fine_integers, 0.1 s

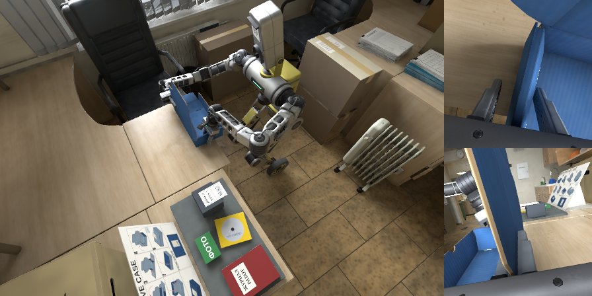R 521 -211 878, 4 100 6, 100 -4 6, 3. L 462 29 786, 34 -1 -94, -2 -100 0, 46. Base. Camera 715 689 1806, -25 -47 -85, -86 52 -4
52092,-21104,87765,-11602,-11894,-13139,257,46161,2851,78565,30851,-314,5478,4577,0,0,0

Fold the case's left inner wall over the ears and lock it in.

52059,-21047,86431,-11780,-11850,-12866,0,46263,2909,78465,30954,-348,5436,1170,-2,4,-2
